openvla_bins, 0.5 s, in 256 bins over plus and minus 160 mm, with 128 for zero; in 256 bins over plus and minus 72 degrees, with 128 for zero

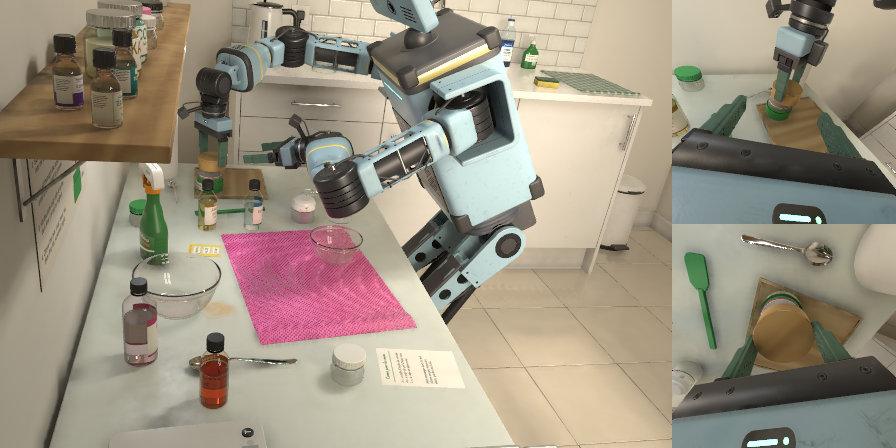R -338 -181 1741, -10 90 43, -70 -37 61, 74. L -207 -188 1673, -93 1 36, 33 -39 86, 100. Base. Camera 714, 10 -90 -43

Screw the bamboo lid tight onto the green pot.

125 142 129 128 128 128 149 128 128 128 128 128 128 231 128 128 128
